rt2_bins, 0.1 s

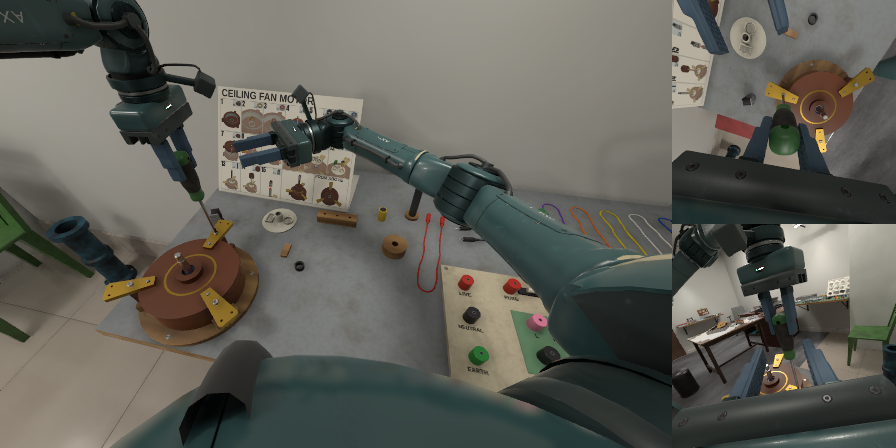R 578 5 253, -14 99 0, 99 14 1, 48. L 560 111 253, 0 0 -100, -93 37 0, 32. Base. Head -18 46. Camera 105 -26 506, 66 -22 -72, -32 -95 0

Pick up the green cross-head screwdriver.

0 128 128 128 128 128 128 143 128 128 128 128 128 82 254 128 128 128 128 128
